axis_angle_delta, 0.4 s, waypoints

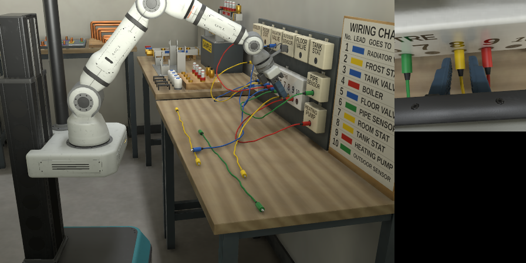R 767 61 133, 55 11 -83, 19 -98 0, 23. Base. Camera 417 -1463 526, 2 94 -33, 100 -2 0

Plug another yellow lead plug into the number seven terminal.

position: -5.4 -3.1 4.1; rotation: 0.00 -0.02 -1.00 9.5
